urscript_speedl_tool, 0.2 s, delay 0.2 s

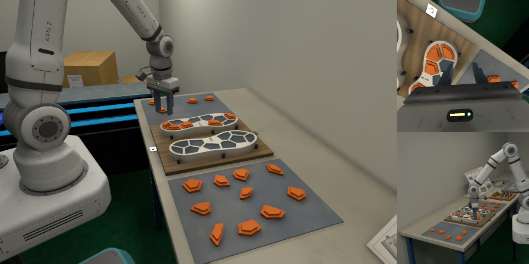R -117 391 842, 0 100 0, -81 0 59, 46. Base. Camera 456, 1 50 87, 100 -2 0

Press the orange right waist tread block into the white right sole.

speedl(in_tool([-0.126, 0.171, 0.043, -0.02, 0.00, 0.35]), a=5)
rq_move(148)
set_base([0.000, 0.000, 0.00])
